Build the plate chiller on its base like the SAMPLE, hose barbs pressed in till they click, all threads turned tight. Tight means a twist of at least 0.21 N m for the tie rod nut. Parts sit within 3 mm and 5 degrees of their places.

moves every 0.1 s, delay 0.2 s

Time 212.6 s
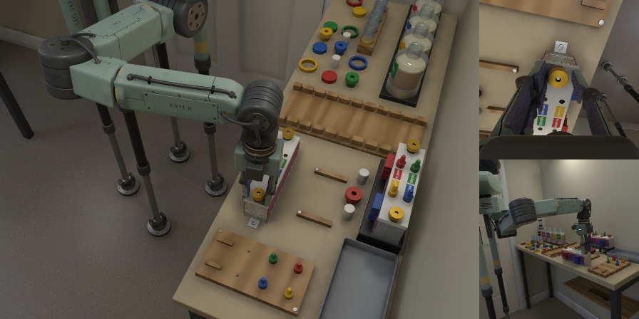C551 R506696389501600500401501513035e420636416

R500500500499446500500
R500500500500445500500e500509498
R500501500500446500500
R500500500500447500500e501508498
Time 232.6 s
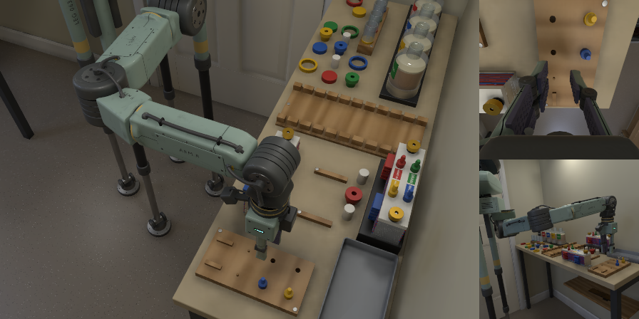C551 R509696355500600501461501408030e436646407

R500510494
hold
hold
hold
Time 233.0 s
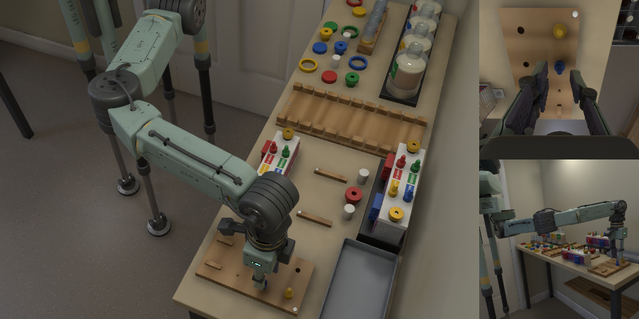C551 R508702346500600501461501408030e441649406

R500509499
R500517499
R500519500
R500515500
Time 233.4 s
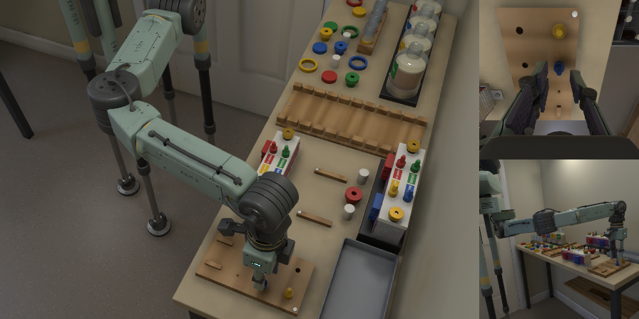C551 R508704346500600500461500408030e441650406

R500510500
R500505500
hold
hold
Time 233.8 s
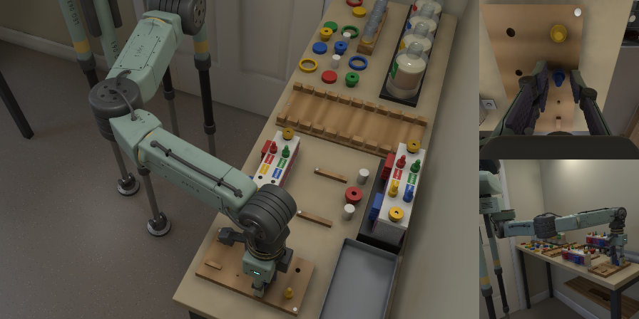C551 R508711346500600500461500408030e440654406

R500500500500500500470
hold
hold
hold
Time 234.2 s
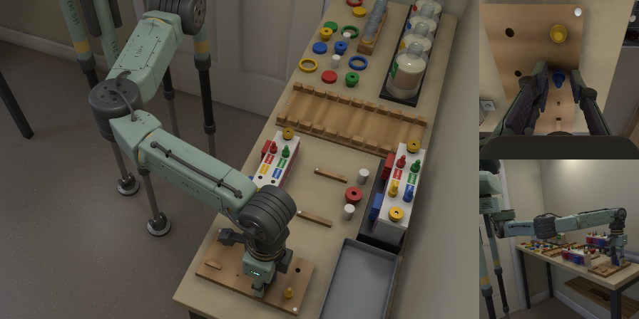C551 R508711346500600500461500408028e440654406

hold
hold
hold
hold
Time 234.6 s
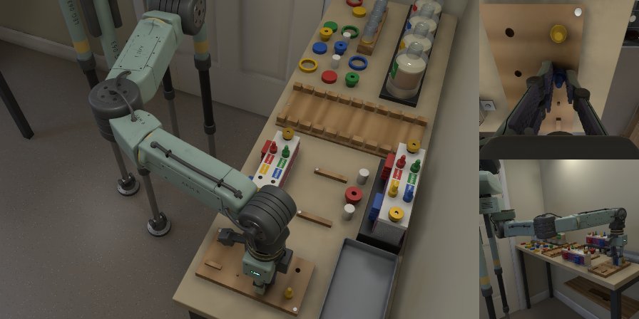C551 R508711346500600500461500408016e440654406

R500498501
R500491502
R501483506e498488501
R503479518
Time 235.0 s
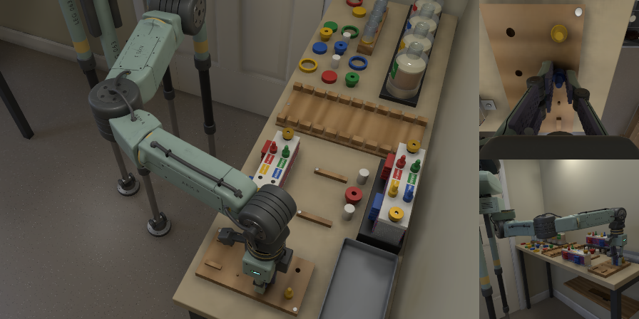C551 R508710346500600500461500408016e440654406

R505478531
R507477538
R509474542e489484505
R510474543
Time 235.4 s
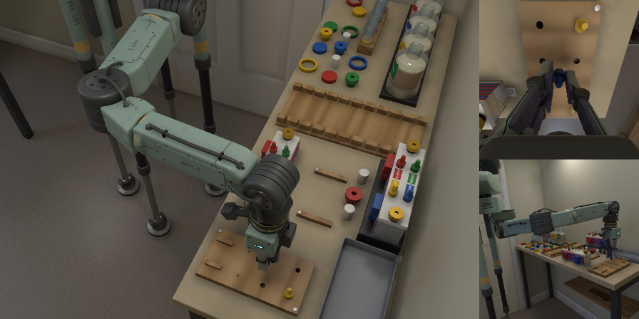C551 R510701356500600499461499408016e436649407

R511475544
R508485547
R504496550e488495505
R502502550e488496505
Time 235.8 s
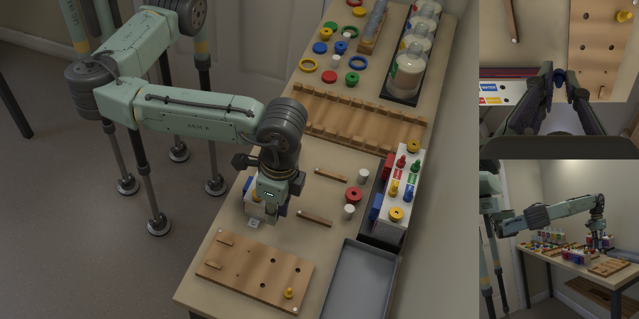C551 R514690375500600499461499408016e432643409

R500505545
R499507534
R499508522
R500507511
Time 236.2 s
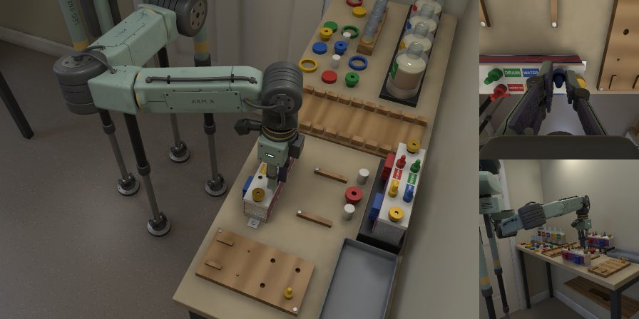C551 R515691395500600499461499408016e427641411

R501507503
R501505500
R500504499
R500504500
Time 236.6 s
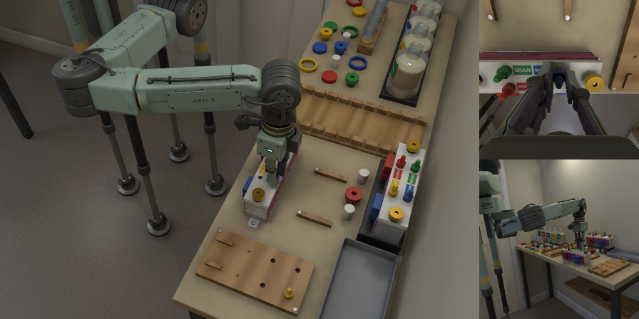C551 R515694399500600500461500408016e426643411

R500505500
hold
hold
hold
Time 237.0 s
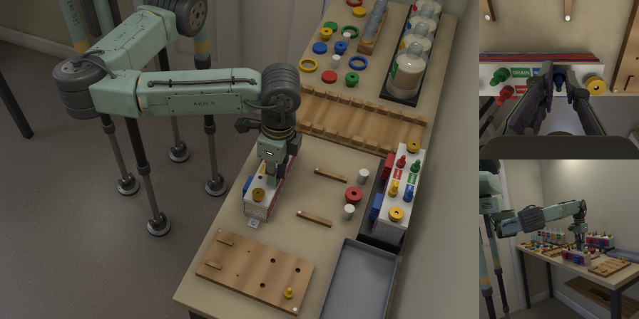C551 R515696399500600500461500408016e426644411

R500502500
R500505500
R500506500
R500507500
R500509500
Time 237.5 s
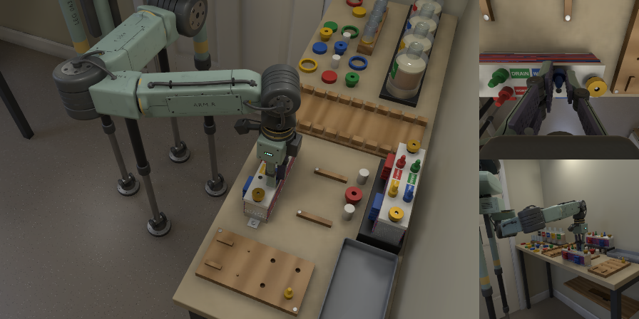C551 R515697399500600500461500408016e425645411

R500511500e499502500
hold
hold
hold
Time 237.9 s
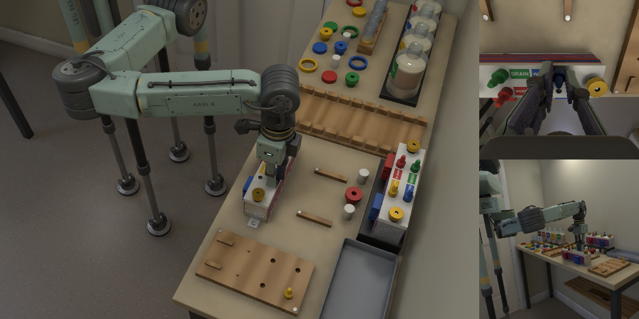C551 R515697399500600499461500408016e425645411

R500506500
R500503500501500500511
R500502500
hold
hold
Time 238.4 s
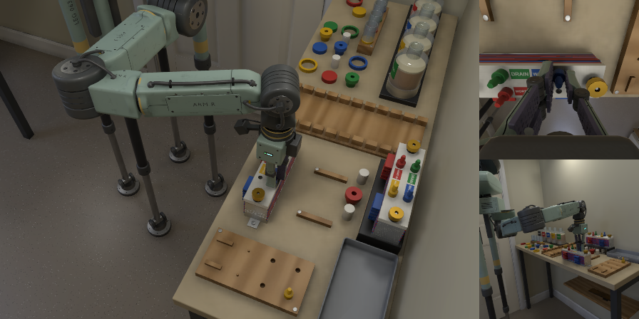C551 R515697399500600500461500408017e425644411

R500498500
R500490500
R500481499500500500503
R501478494
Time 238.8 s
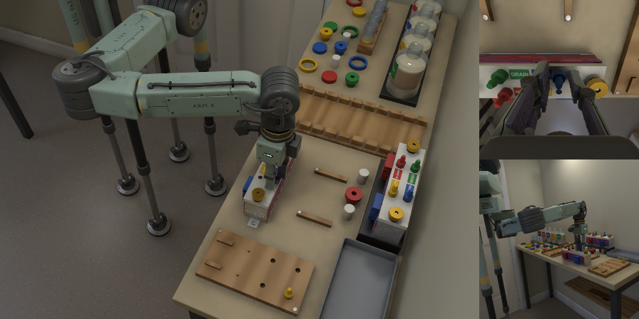C551 R515698399500600500461500408027e425645411

R502480486
R503486471e510491498
R505493456e515494496
R506498450
